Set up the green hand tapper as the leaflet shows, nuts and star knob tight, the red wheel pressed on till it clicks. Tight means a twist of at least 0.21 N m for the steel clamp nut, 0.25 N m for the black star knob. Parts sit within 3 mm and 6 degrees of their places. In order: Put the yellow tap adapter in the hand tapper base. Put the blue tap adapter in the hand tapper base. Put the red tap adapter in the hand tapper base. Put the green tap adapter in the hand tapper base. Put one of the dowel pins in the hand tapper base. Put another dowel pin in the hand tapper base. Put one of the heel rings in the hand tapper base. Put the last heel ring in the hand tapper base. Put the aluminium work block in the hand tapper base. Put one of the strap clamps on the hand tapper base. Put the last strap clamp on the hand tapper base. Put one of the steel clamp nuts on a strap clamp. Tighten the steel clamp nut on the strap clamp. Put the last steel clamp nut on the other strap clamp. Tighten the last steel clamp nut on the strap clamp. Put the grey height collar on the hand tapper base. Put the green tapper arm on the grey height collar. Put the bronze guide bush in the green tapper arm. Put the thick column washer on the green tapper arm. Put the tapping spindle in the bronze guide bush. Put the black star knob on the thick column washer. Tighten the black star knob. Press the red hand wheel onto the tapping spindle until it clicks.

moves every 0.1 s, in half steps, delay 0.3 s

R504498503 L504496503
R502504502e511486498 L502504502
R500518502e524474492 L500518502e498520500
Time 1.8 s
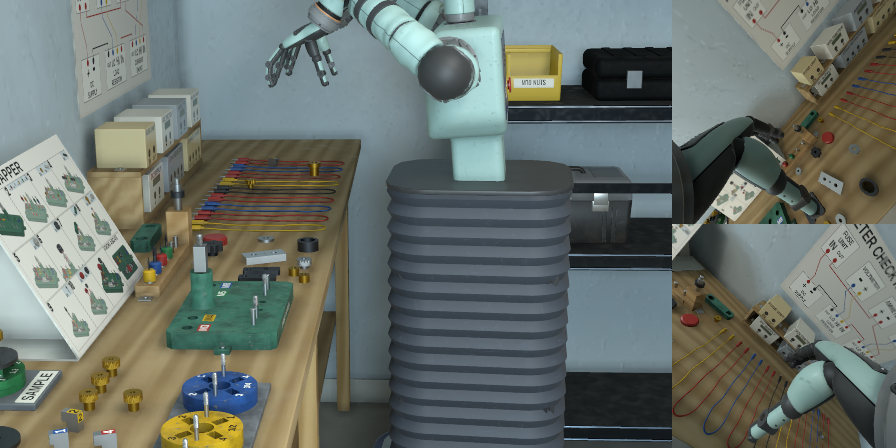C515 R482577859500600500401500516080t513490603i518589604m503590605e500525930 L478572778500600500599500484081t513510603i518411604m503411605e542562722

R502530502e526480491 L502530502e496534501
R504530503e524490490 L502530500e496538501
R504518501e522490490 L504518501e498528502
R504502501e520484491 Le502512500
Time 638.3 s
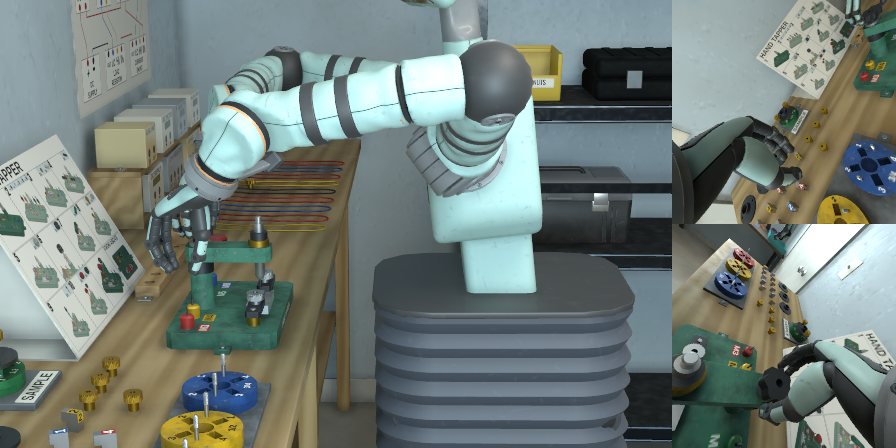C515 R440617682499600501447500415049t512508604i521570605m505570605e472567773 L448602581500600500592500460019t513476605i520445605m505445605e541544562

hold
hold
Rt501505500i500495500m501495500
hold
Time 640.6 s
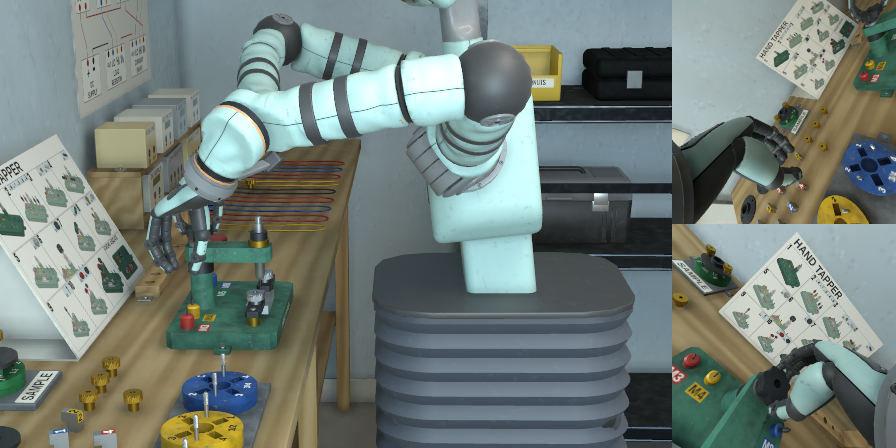C515 R440617683500600500403500525031t504517603i521562605m505560604e471548747 L448602581500600500592500460019t513476605i520445605m505445605e540544562

R496494487500528500500
Rt512521495i499486497m500491498
hold
hold
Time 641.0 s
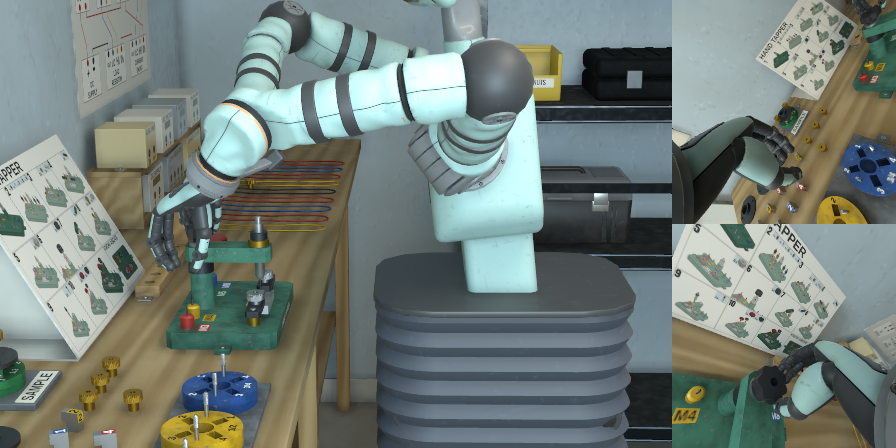C515 R441617684500600501420499560024t499522602i520561605m505557604e474543735 L449602581500600500592500460019t513476605i520445605m505445605e540544562

Rt514517497i499489498m500493498
Rt514504501i499498500m500503500
Rt512490502i500509500m501513501
Rt511485502i500512500m501516501
Rt513483502i500513500m501515501
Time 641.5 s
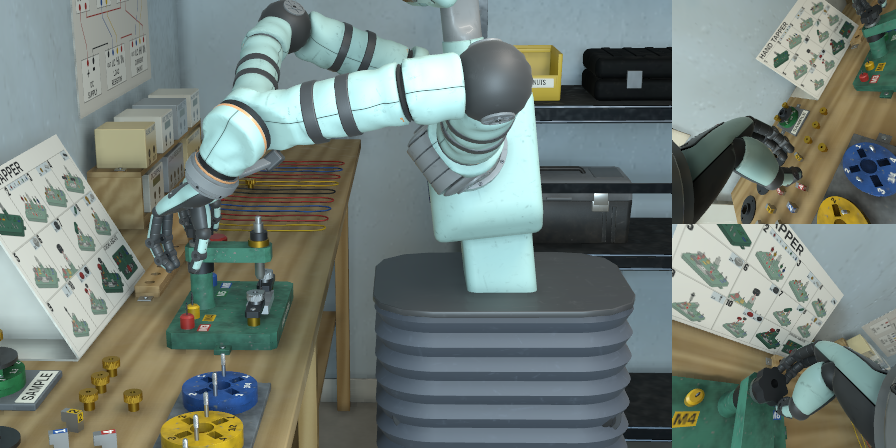C515 R441617684499600501420499560023t498522602i520560605m505556604e474543735 L449601581500600500592500460019t513476605i520445605m505445605e540544562

Rt513488500i500507500m500508500
Rt507495500i500502500m500502500
Rt503500500
Rt499502501
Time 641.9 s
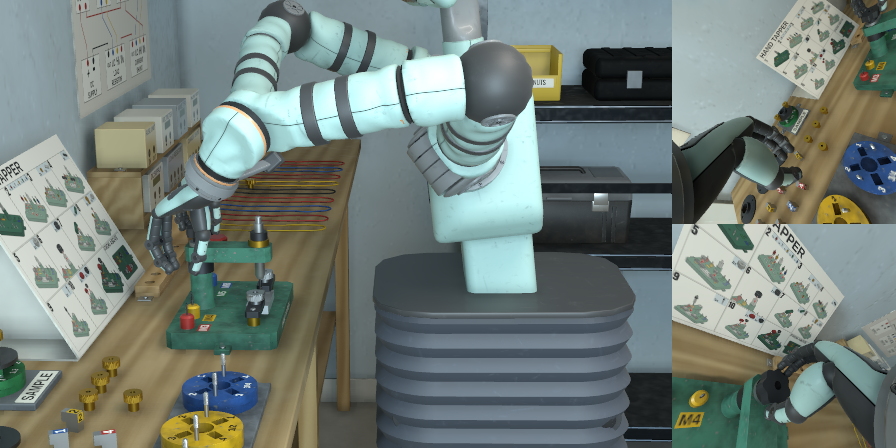C515 R440617681500600501420499560052t509507604i520572606m506572605e474543734 L448602580500600500592500461019t513476605i520445605m505445605e540544562

Rt498502500
R504498501498480500500
R504498501498444498500e482528562
R502498502500420498500
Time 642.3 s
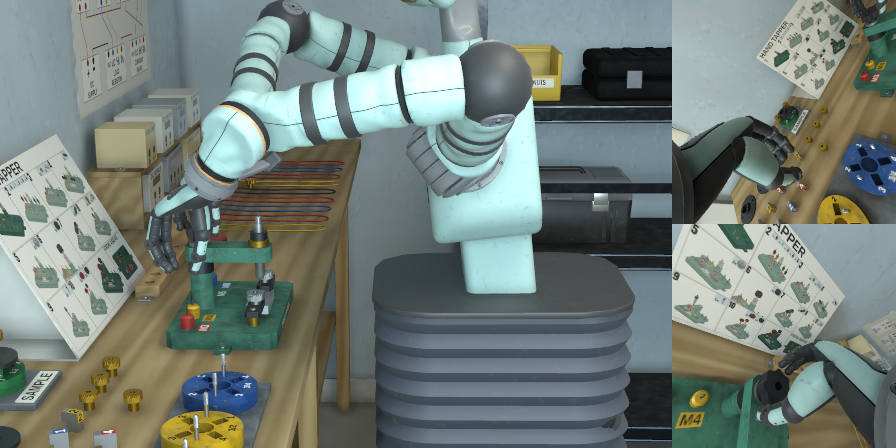C515 R440617682500600501420499560055t514505605i520573606m506573605e474543734 L449602581500600500592500460019t513476605i520445605m505445605e541544562

R501498506500414500500
R503498505498434502500
R504498503498468502500
hold
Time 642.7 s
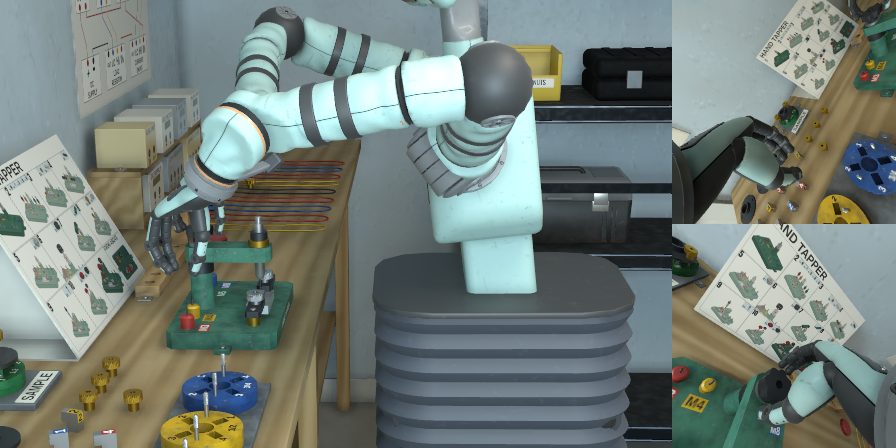C515 R441617682501600501402501519054t513506604i520573606m506573605e471550751 L448602580500600500592500460019t513476605i520445605m505445605e540544562

hold
hold
hold
hold
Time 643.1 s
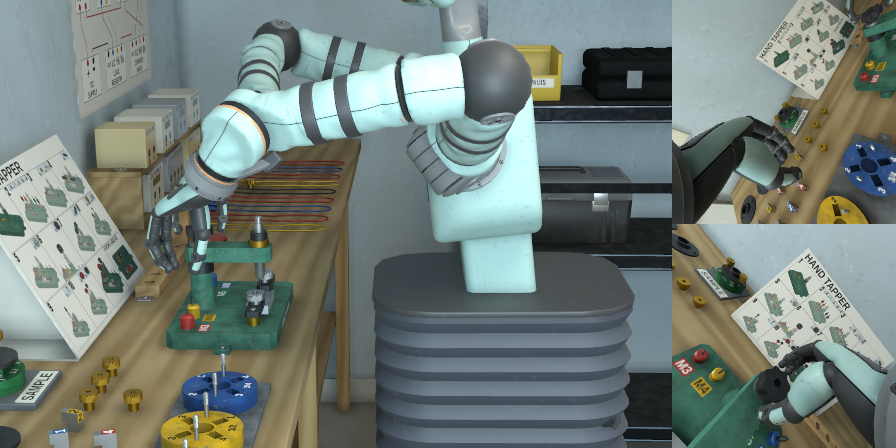C515 R441617682500600500400500497054t513506604i520573606m506572605e470553755 L448602580500600500592500460019t513476605i520445605m505445605e541544562

R501498504
hold
hold
hold
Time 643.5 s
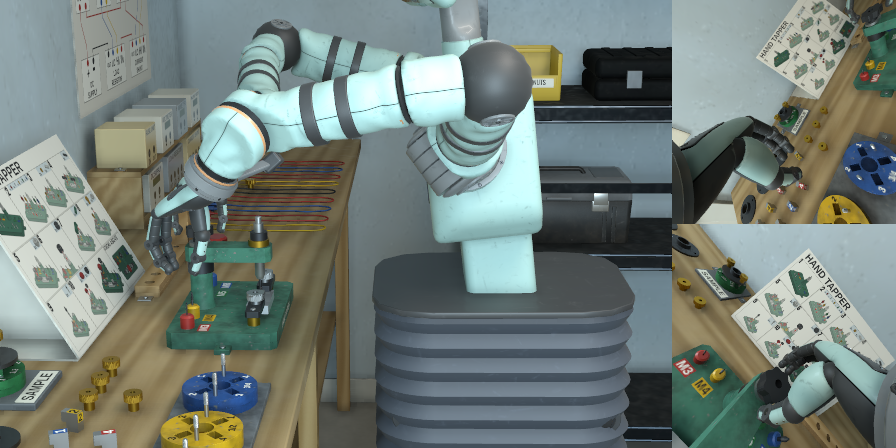C515 R441617682500600500400500497054t513506604i520573606m506572605e470553755 L448602581500600500592500460019t513476605i520445605m505445605e541544562

R502496498
R503496496
hold
R502498500
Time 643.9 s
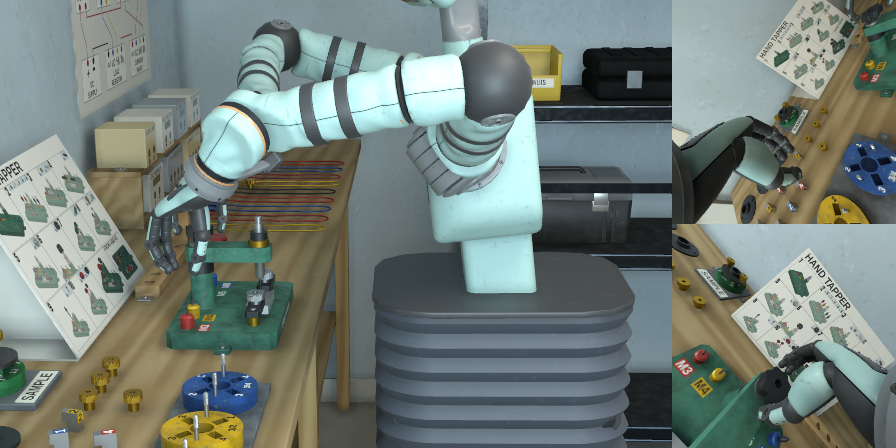C515 R440617682500600500400500497054t513506604i520573606m506572605e470553755 L448602580500600500592500460019t513476605i520445605m505445605e541544562

hold
hold
hold
hold
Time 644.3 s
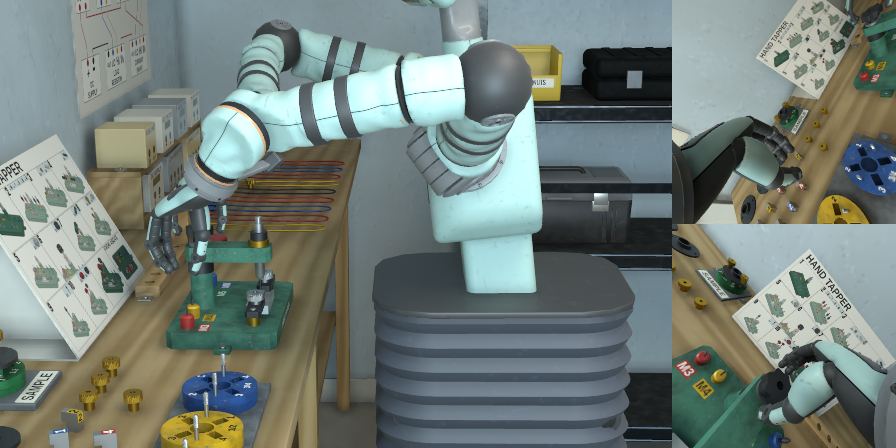C515 R440617681500600500400500497054t513506604i520573606m506572605e470553755 L448602580500600500592500460019t513476605i520445605m505445605e541544562

hold
R502496500
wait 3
Rt500506500i500496500m500495500
hold
Ri500496500m500495500
Rt500505500i500496500m500495500
Rt500504500i500496500m500495500
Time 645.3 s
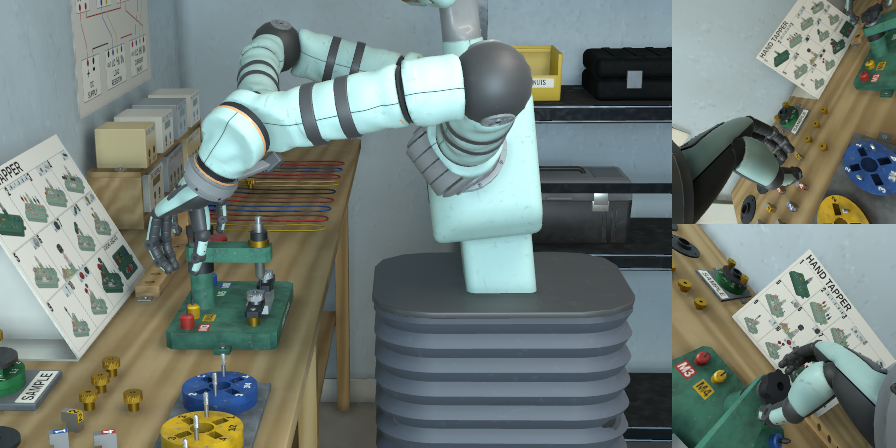C515 R440617681500600500400500497050t513508604i520571606m506570605e470553754 L448602580500600500592500460019t513476605i520445605m505445605e541544562

Rt500504500i500495500m500495500
Rt500499500i500495500m500497500
Ri500494500m500500499
Ri500494500
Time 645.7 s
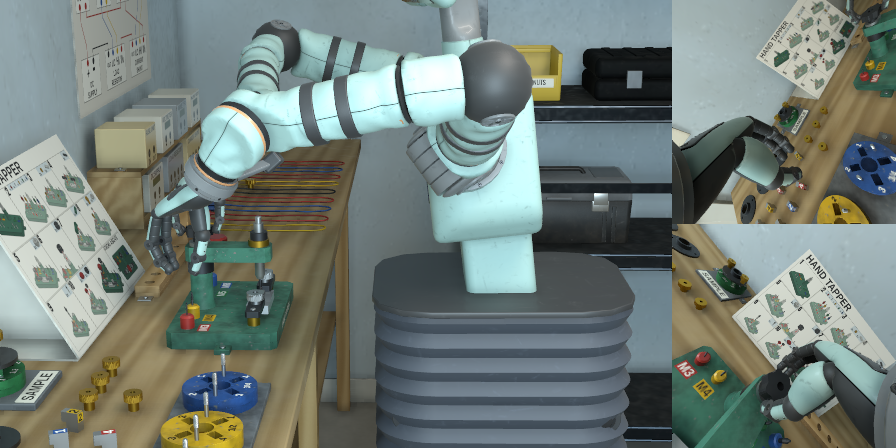C515 R440617681500600500400500497041t513512604i520566606m506565606e470553754 L448602580500600500592500460019t513476605i520445605m505445605e541544562

Rt500506500i499497499m500496499
Rt501520497i499491498m499490498
Rt501522496i499490498m499489498
Rt502524494i499488497m499488496
Rt502525494i498487497m500487496
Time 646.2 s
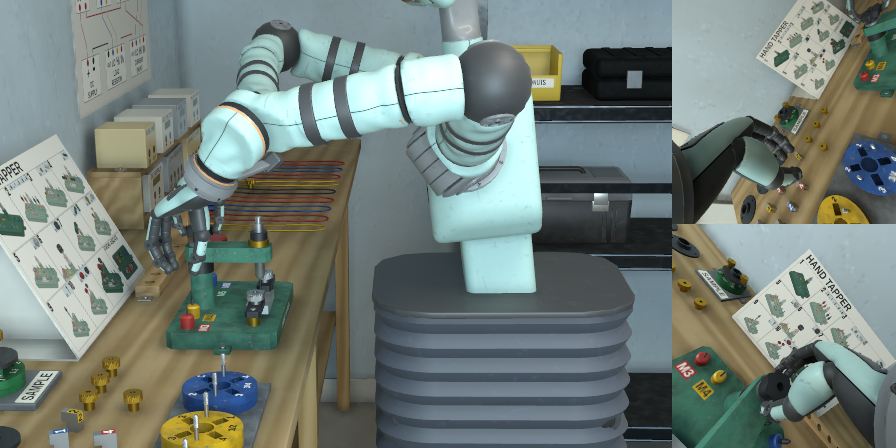C515 R440617681500600500400500497038t513512604i520562606m506564605e470553754 L448602580500600500592500460019t513476605i520445605m505445605e541544562

Rt502527493i498485496m500485495
Rt502529492i498484496m500484495
Rt503530491
R504496503500508500500t503531491i498484496m499484495
R503496505500520500500t503532490m499483495
R503496507500520500500t503533489i497482495m499482494
R503496507500512500500t505536487i497481494m499480493
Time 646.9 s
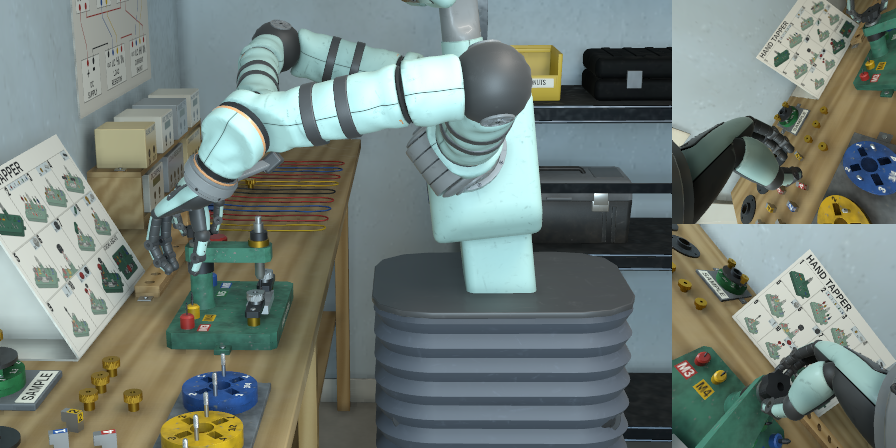C515 R440617681500600500400500498035t513514605i521561605m505563605e470553754 L448602580500600500592500460019t513476605i520445605m505445605e541544562

hold
Rt507536487
Rt508536487
R502496509500508500500
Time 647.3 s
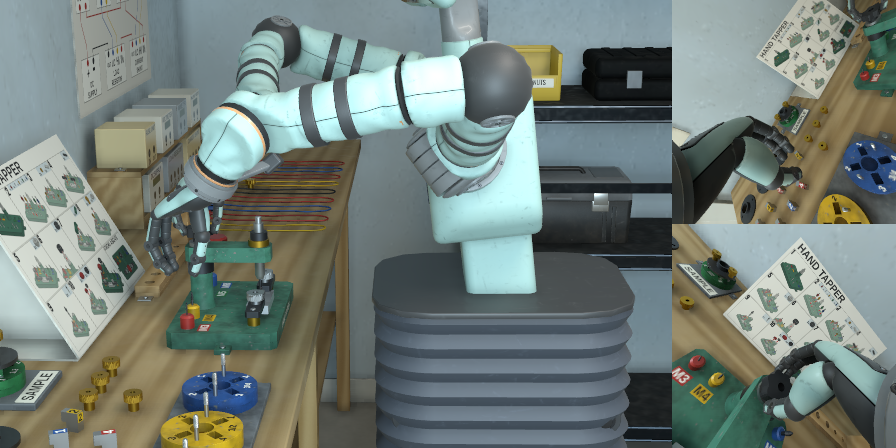C515 R440617681500600500400500509035t510514604i521560605m505563605e470551751 L448602580500600500592500460019t513476605i520445605m505445605e541544562

R504496511500522500500
R504496511500524500500
R504496511500514500500
hold
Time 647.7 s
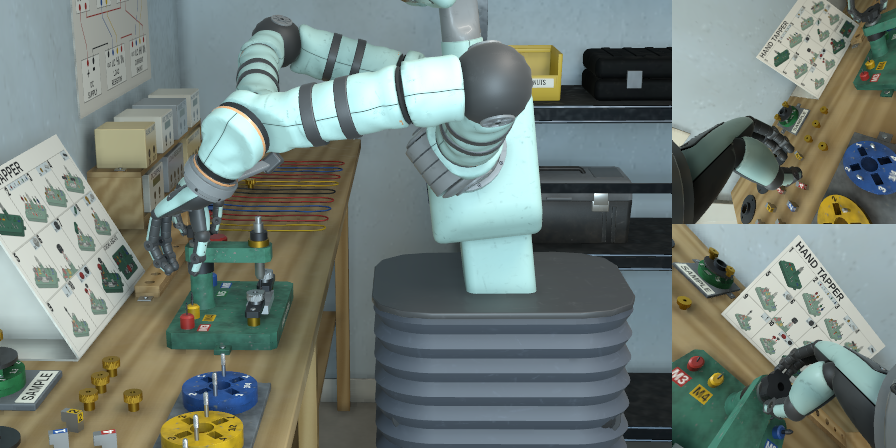C515 R440617681500600500401500516035t510514604i522560605m505563605e471550750 L448602580500600500592500460019t513476605i520445605m505445605e541544562

Rt511536487m500480492
hold
R504496511502510500500
R504496511502524500500
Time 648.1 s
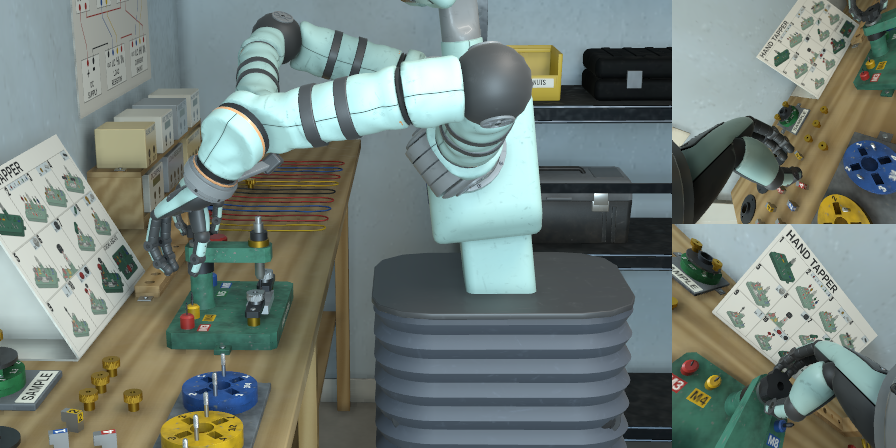C515 R440617681500600500402501520034t509515604i523560605m505563605e471549749 L448602580500600500592500460019t513476605i520445605m505445605e541544562

R504496511500524500500
R506496511500514500500t511536486i494480493
hold
hold
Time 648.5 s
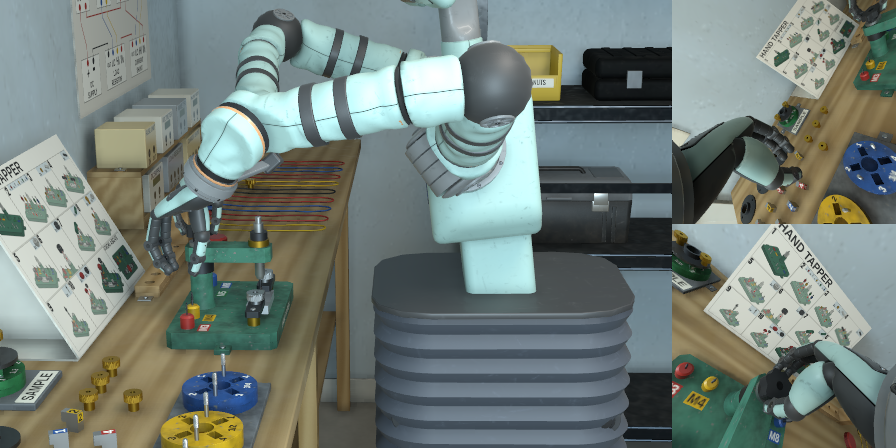C515 R440617681500600500405500530034t510515604i524560605m507563605e472547746 L448602580500600500592500460019t513476605i520445605m505445605e541544562

hold
R504496511500518500500
R504496511500528500500t511536486
R506496509502522500500
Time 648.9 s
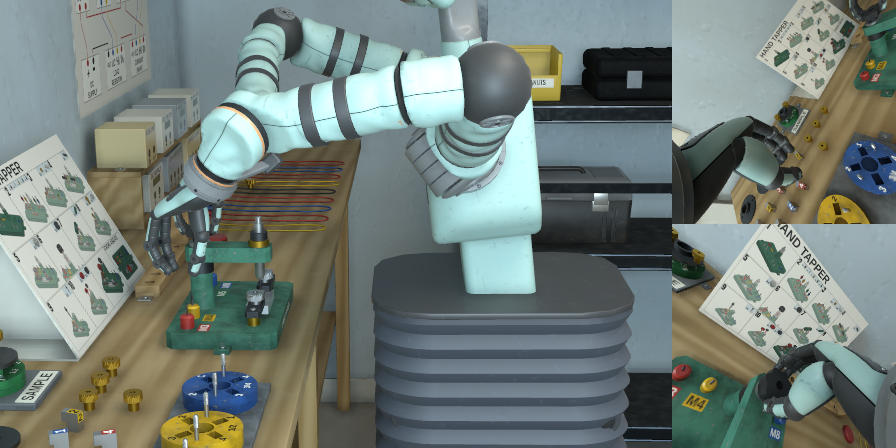C515 R441617682500600500405500532034t511515604i524561605m507563605e472547745 L448602580500600500592500460019t513476605i520445605m505445605e541544562

hold
hold
hold
R506496509500518500500t512536486i493479493
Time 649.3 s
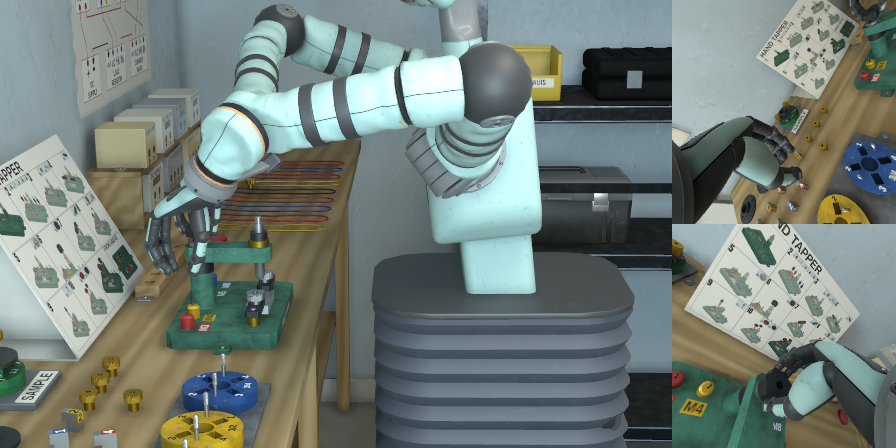C515 R440617682500600501410500543035t511515604i524561605m507563605e473545741 L448602580500600500592500460019t513476605i520445605m505445605e541544562

R506496509500530500500
R506496509500522500500
hold
hold
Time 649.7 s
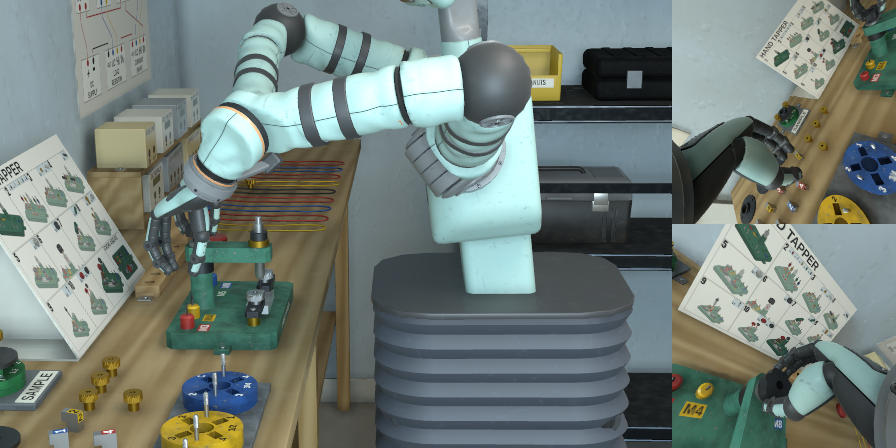C515 R440617682500600500414500551035t511514604i522561605m507563605e473544738 L448602580500600500592500460019t513476605i520445605m505445605e541544562

hold
R502496500500492500500
R499496496500482500500
R501496496500488502500i498479494
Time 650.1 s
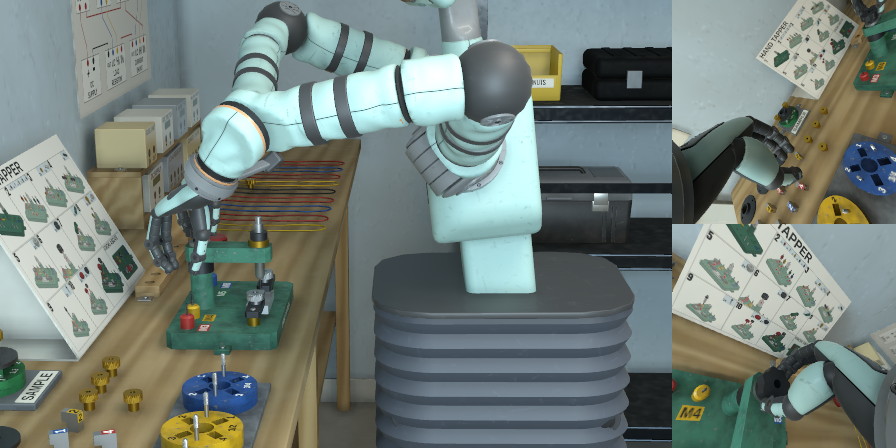C515 R441617682501600500416500554035t514514605i519562605m507561605e474543738 L448602581500600500592500460019t513476605i520445605m505445605e541544562

R500496498
R501496496500502500500
Rt507537486i499479494m499484494e496510497
hold
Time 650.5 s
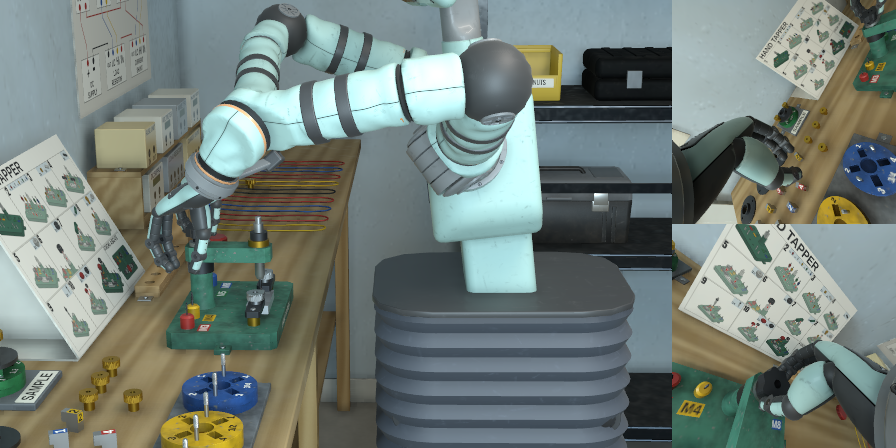C515 R441617682500600500411500545035t516514605i518562605m506561605e473545740 L449602581500600500592500460019t513476605i520445605m505445605e540544562

hold
Rt505529492i500484496m500487496
Rt502510499i500494499m500496499
Rt500499500i500501500m500501500
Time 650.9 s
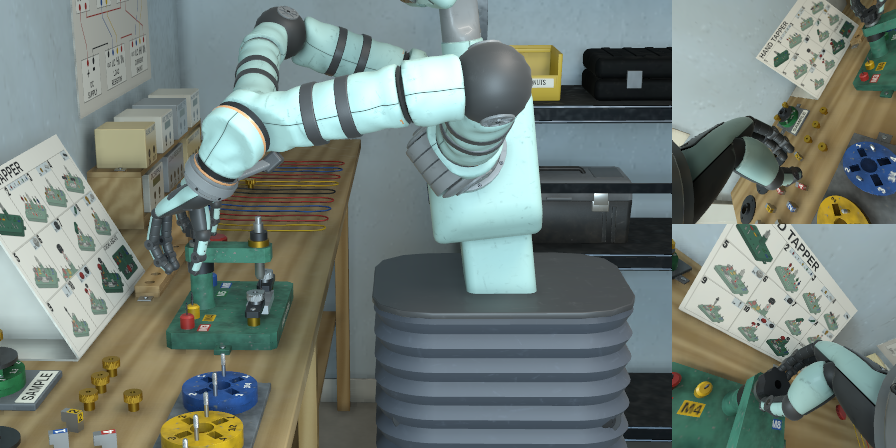C515 R441617682500600501411500545035t515514605i518563605m505561605e472546740 L448602581500600500592500460019t513476605i520445605m505445605e540544562

Rt501499500i499501500m500501500
Rt501499500i499502500m500502500
Rt502498500i500502500m500502500
R502496500t501494500i500505500m501505500
Rt500491500i501510500m501511500
Rt498494500i502508500m501511500
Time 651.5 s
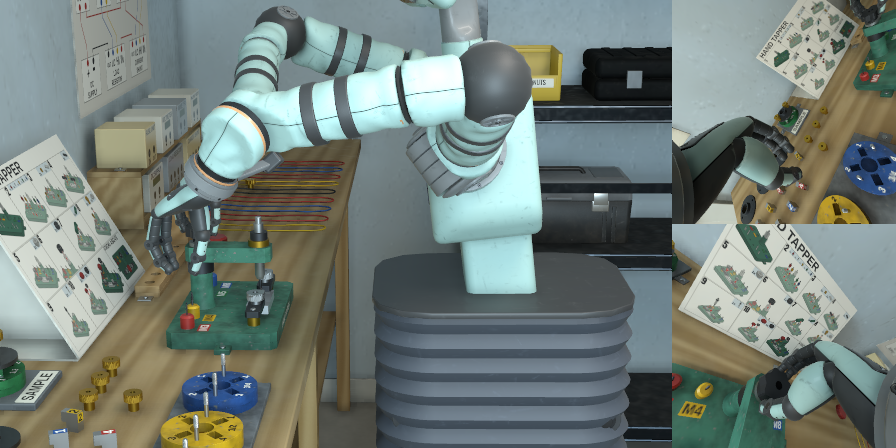C515 R440617682500600501411500546041t514511605i518565606m504564605e472546740 L448602580500600500592500460019t513476605i520445605m505445605e541544562

Rt498498500i502503500m500505500
Rt498501500
Rm500498500
Rt499501500
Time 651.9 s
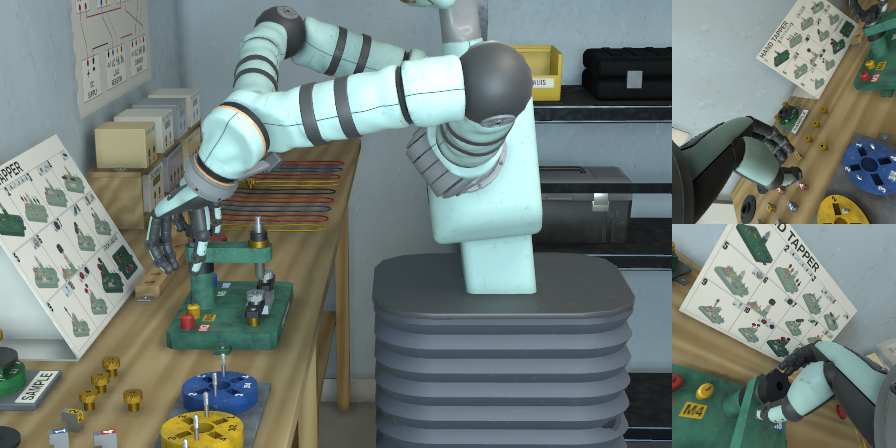C515 R440617681500600500411500546057t514504605i519574606m505574605e472546740 L448602580500600500592500460019t513476605i520445605m505445605e541544562

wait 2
Rm500499500
Rt500508500i500496500m500495500
Rt500501500i500500499m500499500
Rt501510499i500496499m500495499
Rt500497500i500502500m500502500
hold
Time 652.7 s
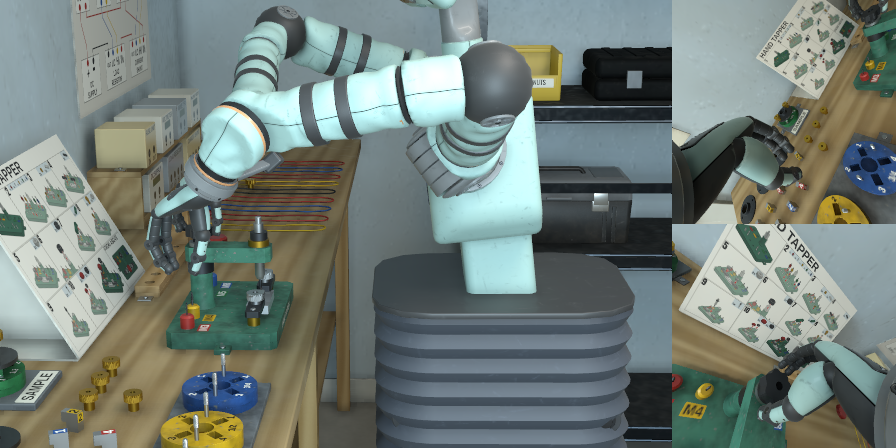C515 R440617682500600500411500546048t513509605i520570605m505570605e472546740 L448602580500600500592500460019t513476605i520445605m505445605e541544562

Rt500495500
hold
hold
R502484502t500494500i500505500m500506500
R503472507
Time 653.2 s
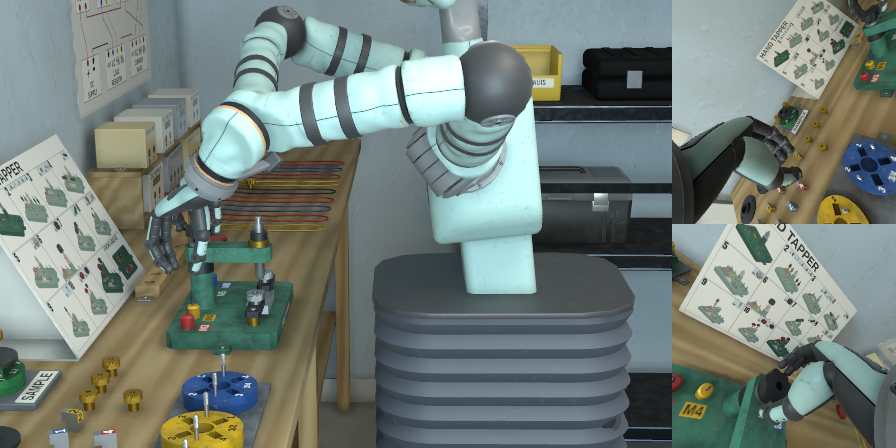C515 R440617682500600500411500546053t513507605i520572605m505572605e472546740 L448602580500600500592500460019t513476605i520445605m505445605e541544562

R503468525
R501472547500498500500i500502500
R501484573500496500500
R501496596500494500500
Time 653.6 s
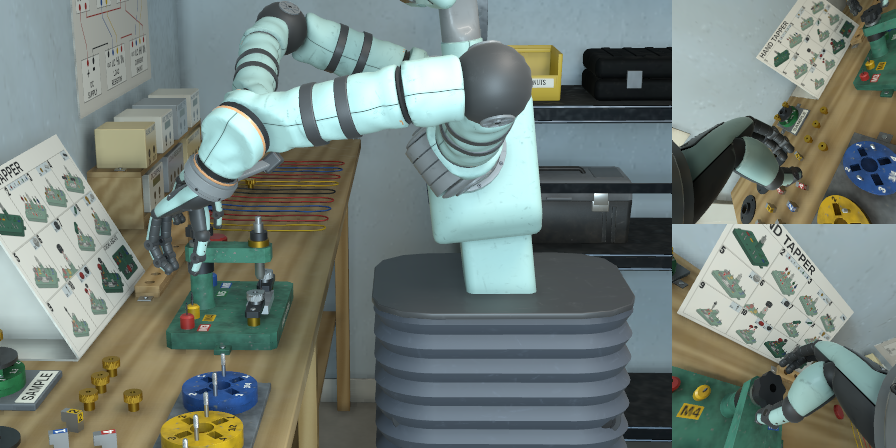C515 R440612684500600500411500546063t513502605i520577606m505577605e474543743 L448602580500600500592500460019t513476605i520445605m505445605e541544562

R499502606500494500500
R498506608500496500500
R500508608500496498500e526524600
R501510606502496498500
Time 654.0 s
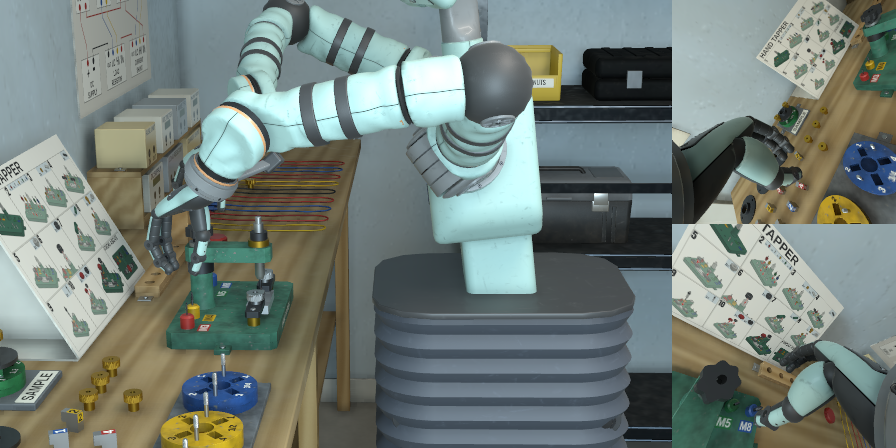C515 R439611703500600500409500542064t513501605i520577606m505578605e476542763 L448602581500600500592500460019t513476605i520445605m505445605e541544562

R501510606502496500500
R501508606500496500500
R501508606500494500500
R500510608
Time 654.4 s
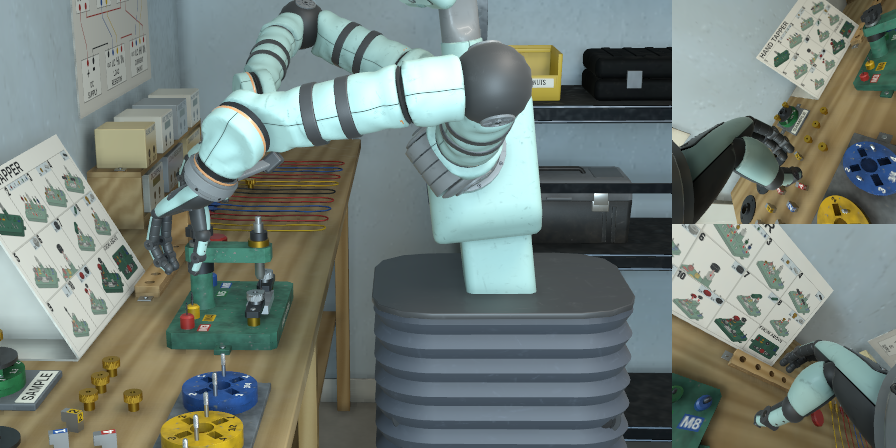C515 R438613724500600500408500539064t513501605i520578606m505578605e481545780 L448602581500600500592500460019t513476605i520445605m505445605e541544562

R500510608500496500500
R499508606500494500500
R499508606502494500500
R501508606502496500500
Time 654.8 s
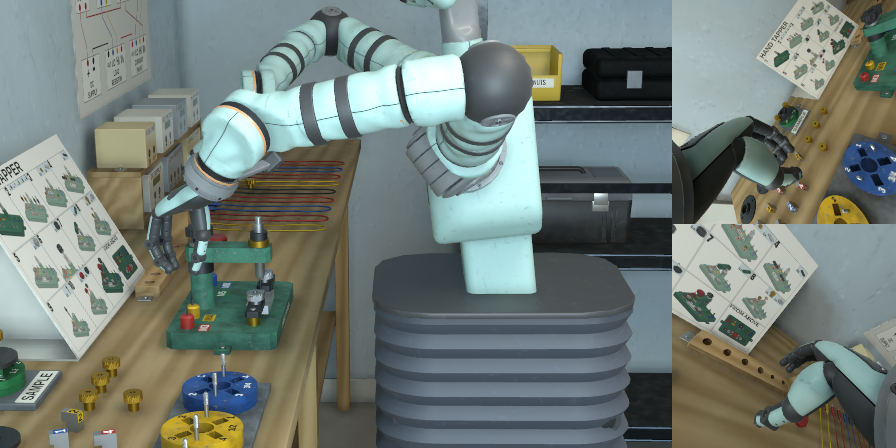C515 R437616750500600499406500535064t513501605i520578606m505578605e498552804 L448602581500600500592500460019t513476605i520445605m505445605e541544562

R501510606500496500500
R499514606500496500500
R499524602500496500500
R499538593500494500500
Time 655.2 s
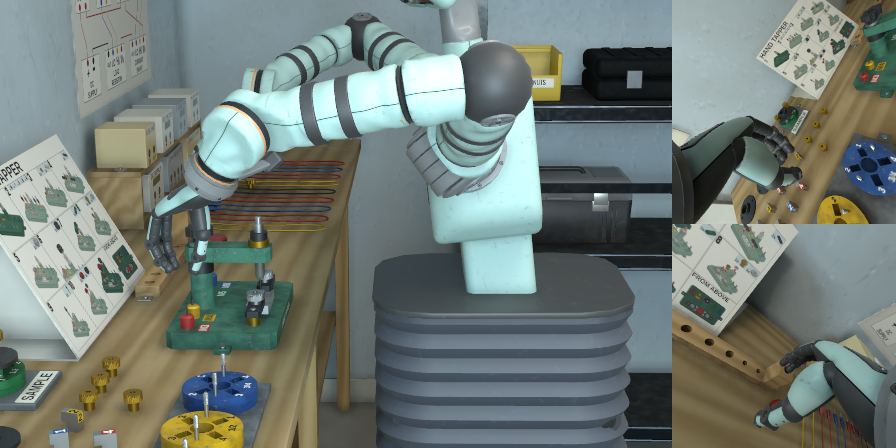C515 R436619774500600500405500531064t513501605i520578606m505578605e514555815 L448602581500600500592500460019t513476605i520445605m505445605e540544562

R501556573502494502500
R501572551502496502500e497516504
R501570527
R503558507500498500500
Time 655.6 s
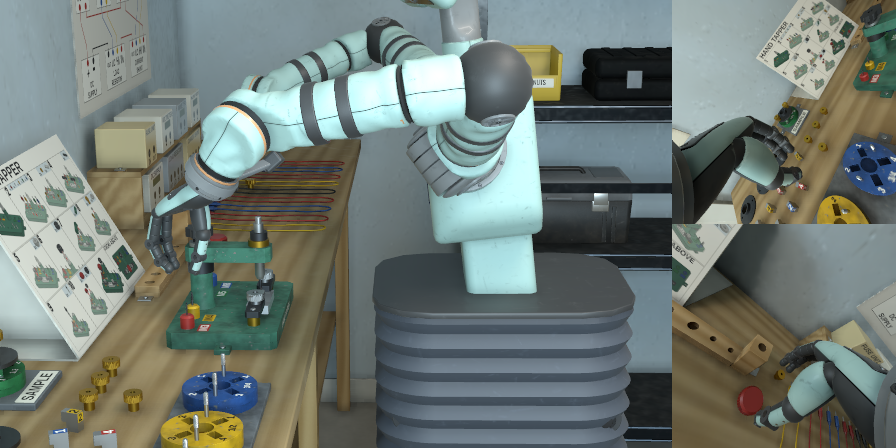C515 R435628794500600500404500527064t513501605i520578606m505578605e521559818 L449602581500600500592500460019t513476605i520445605m505445605e540545562

R502540498
R502522498
R502510498
hold
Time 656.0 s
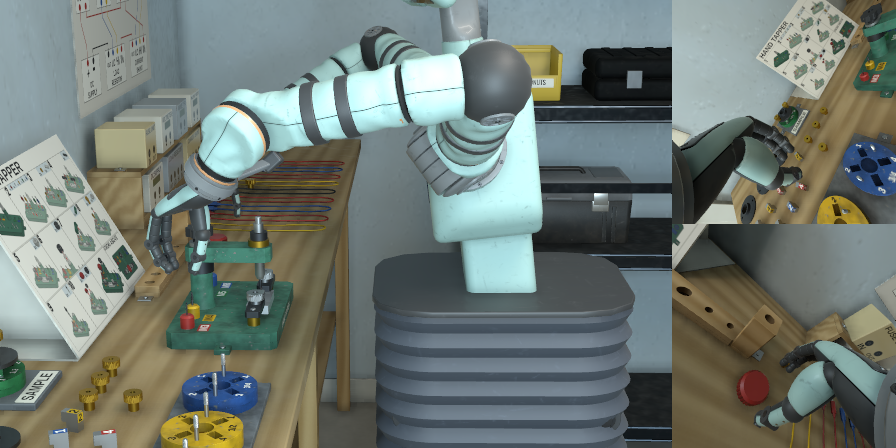C515 R435641798501600500403501526064t513501605i520578606m505578605e518562818 L448602581500600500592500460019t513476605i520445605m505445605e540544562

hold
hold
hold
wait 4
R500496498
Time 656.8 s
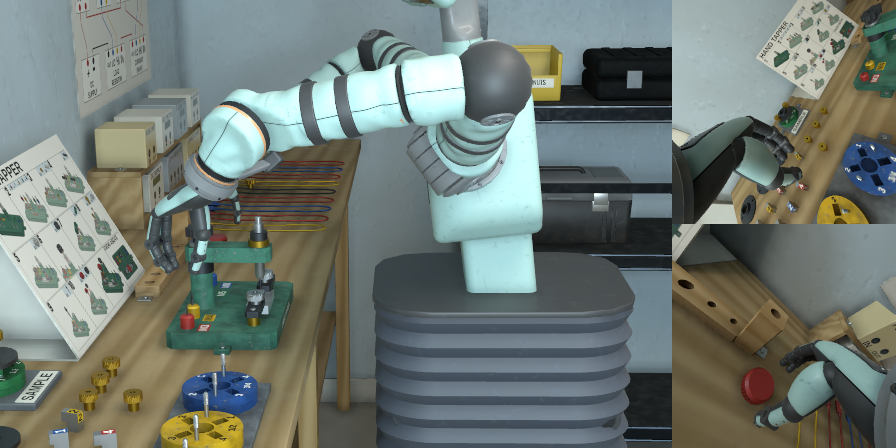C515 R435643798500600500403500526064t513501605i520578606m505578605e518563818 L448602581500600500592500460019t513476605i520445605m505445605e540544562

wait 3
R496504497
R491512494
R491524496
R493530497
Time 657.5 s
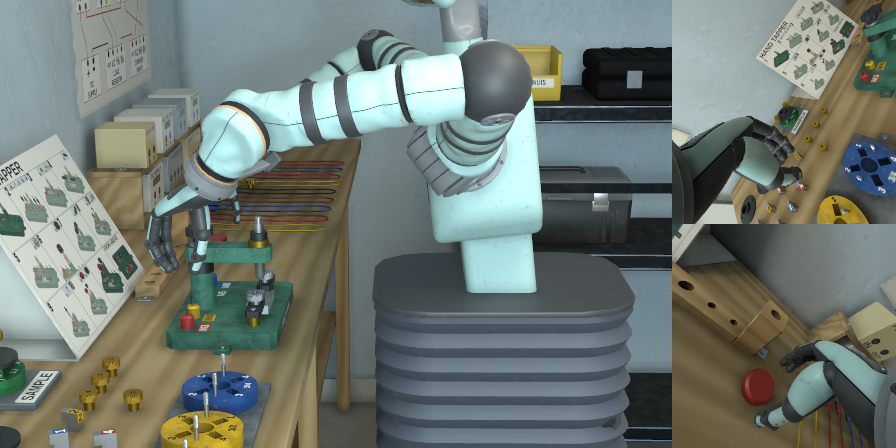C515 R435643797500600500403500526064t513501605i520578606m505578605e518563818 L448602581500600500592500460019t513476605i520445605m505445605e540544562

R498528498
R502520500
R502514500500498502500
R502510500
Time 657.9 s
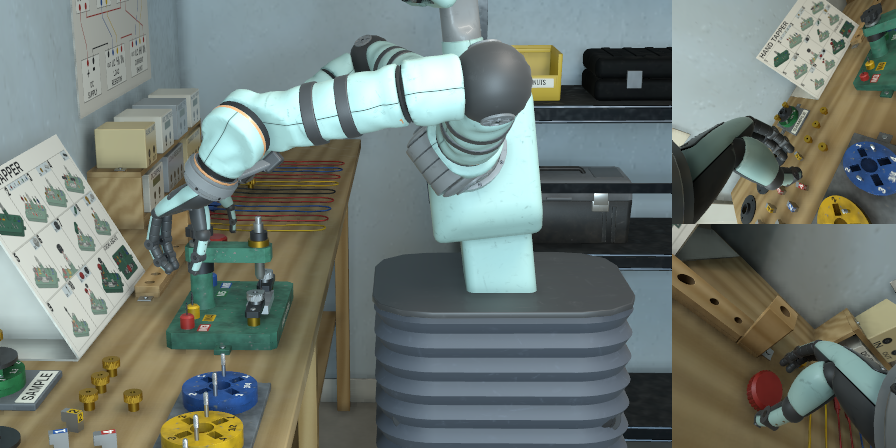C515 R432649796500600500403501526064t513501605i520578606m505578605e513567817 L448602581500600500592500460019t513476605i520445605m505445605e540544562

R502504500
hold
hold
hold
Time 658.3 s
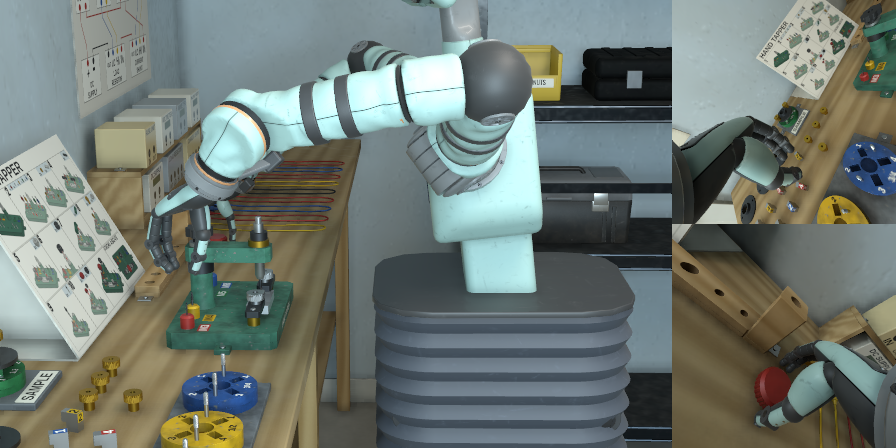C515 R433652796500600500403500525064t513501605i520578606m505578605e513569817 L449602581500600500592500460019t513476605i520445605m505445605e540544562

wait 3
Rt500504500i500496500m500495500
hold
Ri500496500m500495500
Rt500504500i500496500m500495500
Ri500496500m500495500
